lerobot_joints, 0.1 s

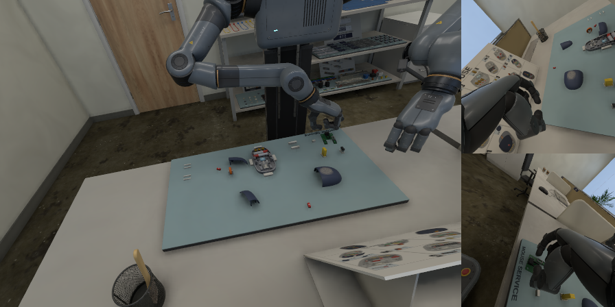R joints 41 46 -81 127 41 -45 10, 340 63 795, -1 5 -100, 13 99 4, 9, tips 17 28 108, 26 64 109, 6 44 75, -13 40 66. L joints 65 76 -84 117 67 -32 20, 559 159 876, 0 0 -100, -70 71 0, 4, tips 18 -32 108, 25 -61 109, 6 -43 74, -13 -40 67. Torso joints 639. Base. Camera 992 -180 1259, -77 -11 -63, -3 99 -14
{"right_j1.pos": 41.4, "right_j2.pos": 46.3, "right_j3.pos": -80.6, "right_j4.pos": 127.4, "right_j5.pos": 41.1, "right_j6.pos": -45.0, "right_j7.pos": 10.4, "right_grip.pos": 9, "right_thumb_x.pos": 17.4, "right_thumb_y.pos": 28.4, "right_thumb_z.pos": 107.6, "right_index_x.pos": 25.5, "right_index_y.pos": 64.1, "right_index_z.pos": 109.1, "right_middle_x.pos": 5.6, "right_middle_y.pos": 43.6, "right_middle_z.pos": 74.8, "right_ring_x.pos": -13.1, "right_ring_y.pos": 39.9, "right_ring_z.pos": 66.5, "left_j1.pos": 64.8, "left_j2.pos": 76.0, "left_j3.pos": -84.2, "left_j4.pos": 117.3, "left_j5.pos": 67.4, "left_j6.pos": -31.6, "left_j7.pos": 20.4, "left_grip.pos": 4, "left_thumb_x.pos": 17.5, "left_thumb_y.pos": -32.0, "left_thumb_z.pos": 107.8, "left_index_x.pos": 25.2, "left_index_y.pos": -61.2, "left_index_z.pos": 109.4, "left_middle_x.pos": 5.6, "left_middle_y.pos": -43.5, "left_middle_z.pos": 74.4, "left_ring_x.pos": -13.1, "left_ring_y.pos": -40.1, "left_ring_z.pos": 66.6, "t1.pos": 638.9, "forward.pos": 0.0, "left.pos": 0.0, "turn_left.pos": 0.0}

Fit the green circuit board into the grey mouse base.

{"right_j1.pos": 37.0, "right_j2.pos": 42.6, "right_j3.pos": -80.3, "right_j4.pos": 125.6, "right_j5.pos": 31.8, "right_j6.pos": -47.3, "right_j7.pos": 16.8, "right_grip.pos": 9, "right_thumb_x.pos": 17.3, "right_thumb_y.pos": 28.1, "right_thumb_z.pos": 107.5, "right_index_x.pos": 25.8, "right_index_y.pos": 64.1, "right_index_z.pos": 109.1, "right_middle_x.pos": 5.6, "right_middle_y.pos": 43.6, "right_middle_z.pos": 74.9, "right_ring_x.pos": -13.2, "right_ring_y.pos": 39.9, "right_ring_z.pos": 66.6, "left_j1.pos": 64.8, "left_j2.pos": 75.9, "left_j3.pos": -84.2, "left_j4.pos": 117.3, "left_j5.pos": 67.4, "left_j6.pos": -31.6, "left_j7.pos": 20.4, "left_grip.pos": 4, "left_thumb_x.pos": 17.5, "left_thumb_y.pos": -32.1, "left_thumb_z.pos": 107.8, "left_index_x.pos": 25.7, "left_index_y.pos": -61.2, "left_index_z.pos": 109.4, "left_middle_x.pos": 5.6, "left_middle_y.pos": -43.5, "left_middle_z.pos": 74.5, "left_ring_x.pos": -13.2, "left_ring_y.pos": -40.6, "left_ring_z.pos": 66.6, "t1.pos": 639.0, "forward.pos": 0.0, "left.pos": 0.0, "turn_left.pos": 0.0}
